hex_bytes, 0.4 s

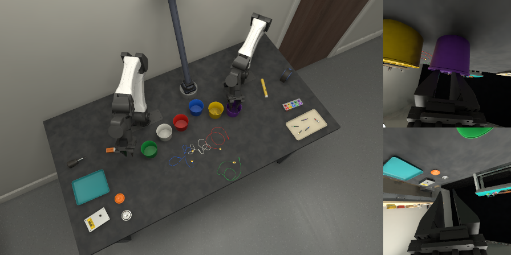R -283 1068 346, -1 73 -68, 100 5 5, 25. L 219 1183 640, 6 69 -72, 100 2 10, 26. Camera 2033, 0 91 41, 100 0 0

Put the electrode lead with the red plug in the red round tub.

800800800800800800A987C08277C17AB8177D1A83
